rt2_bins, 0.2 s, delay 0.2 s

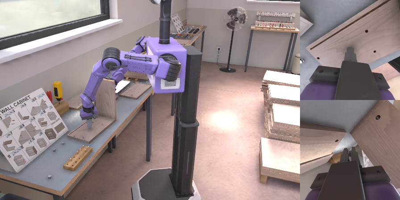R 428 -225 892, 55 59 -59, -40 81 43, 13. L 508 47 837, 5 -16 -99, -96 -29 0, 0. Base. Camera 371 1486 1663, -15 -90 -42, -99 16 1

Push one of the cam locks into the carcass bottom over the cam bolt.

0 109 153 114 113 101 159 254 128 128 126 128 128 128 255 128 128 128
